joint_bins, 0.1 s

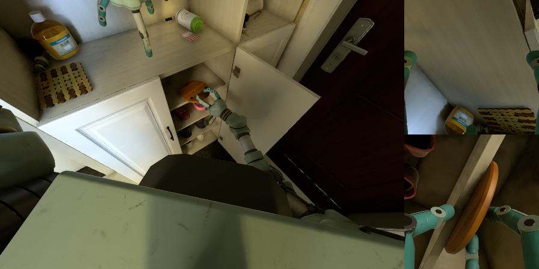R joints 27 -2 -27 65 -83 35 77, 622 118 832, 57 82 5, -2 -5 100, 42, tips 0 -33 146, 22 14 146, -23 14 146. L joints 130 42 -108 103 -129 121 -122, 523 296 1160, 33 32 -89, -63 -62 -46, 142, tips 0 82 147, 71 -41 147, -71 -41 147. Torso joints 337. Camera 92 15 1356, 50 10 -86, 19 -98 0

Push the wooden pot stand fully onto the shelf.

127 131 126 132 125 126 135 79 128 128 128 128 128 128 129 127 128 128 128 128 128 128 128 128 255 128 128 128 128 128 128 128 128 128 128
